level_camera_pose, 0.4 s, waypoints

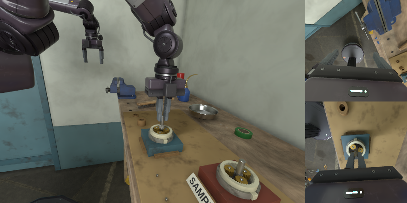R 42 179 394, 1 100 0, 95 0 30, 11. L -363 51 879, 0 100 0, 94 0 -33, 110. Base. Camera 291, 2 31 95, 100 -6 0
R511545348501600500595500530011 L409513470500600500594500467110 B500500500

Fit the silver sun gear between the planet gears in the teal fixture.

R510546348501600500595500530000
